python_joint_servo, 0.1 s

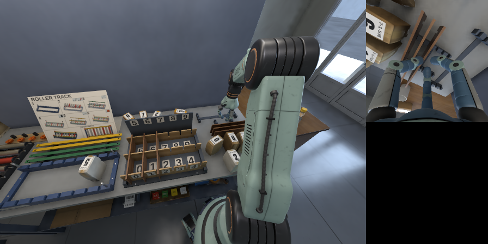R joints 41 27 94 5 58 -23, 368 -329 988, -8 4 -100, 94 -34 -8, 18, tips 0 -17 146, 14 9 146, -15 9 146. Torso joints 278. Base. Head -30 47. Camera 41 169 1528, 58 -34 -74, -51 -86 0
arm.servo_j([0.714, 0.471, 1.649, 0.083, 1.006, -0.409])
arm.gripper.move(0.018)
arm.move_thumb(0.000, -0.017, 0.146)
arm.move_index(0.014, 0.009, 0.146)
arm.move_middle(-0.015, 0.009, 0.146)
torso.move(0.278)
base.move(0.000, 0.000, 0.000)
head.move(-0.531, 0.828)

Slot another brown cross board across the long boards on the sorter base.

arm.servo_j([0.712, 0.494, 1.666, 0.079, 0.956, -0.396])
arm.move_thumb(0.000, -0.017, 0.147)
head.move(-0.531, 0.826)
